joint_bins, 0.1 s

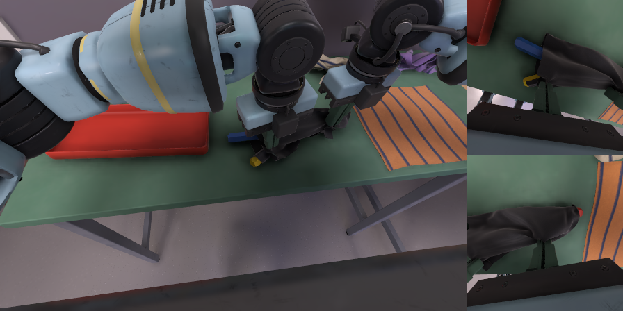R joints 131 54 -93 113 -88 89 -133, 497 -258 57, 7 0 -100, 20 -98 1, 3. L joints 123 -1 -83 89 85 -91 102, 455 -112 58, 8 -10 -99, 20 -97 12, 2. Torso joints 312. Base. Head -7 56. Camera 214 -9 380, 55 -7 -83, -12 -99 0

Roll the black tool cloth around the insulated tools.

130 129 129 130 126 129 131 0 130 128 128 128 126 127 127 0 128 128 128 128 128 128
